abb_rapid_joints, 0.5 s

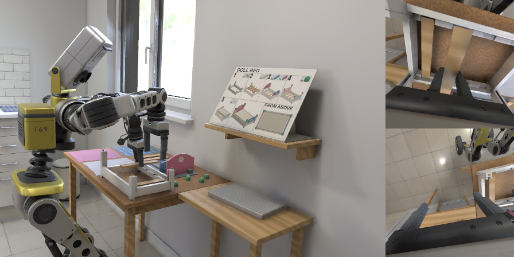R joints 46 107 -29 131 -69 96 -149, 261 -377 247, 0 0 -100, 0 100 0, 110. L joints 93 -2 -100 99 -98 82 -77, 349 -90 114, 17 0 -98, 0 100 0, 29. Torso joints 361. Base. Camera -316 -1362 547, 60 78 -18, 80 -60 6
T_ROB_R: MoveAbsJ [45.6,106.9,-28.9,130.8,-69.3,95.5,-148.6], vmax, fine, tool0;
T_ROB_R: g_MoveTo 110.0;
T_ROB_L: MoveAbsJ [93.5,-2.0,-99.5,99.3,-98.0,82.0,-77.4], vmax, fine, tool0;
T_ROB_L: g_MoveTo 28.8;
Set_torso [361.1];
Set_base [0.0,0.0,0.0];

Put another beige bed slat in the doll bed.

T_ROB_R: MoveAbsJ [45.6,107.0,-29.0,130.8,-69.3,95.5,-148.6], vmax, fine, tool0;
T_ROB_L: MoveAbsJ [89.2,-2.9,-104.1,97.8,-102.8,78.2,-76.5], vmax, fine, tool0;
T_ROB_L: g_MoveTo 19.8;
Set_base [0.2,0.0,0.0];
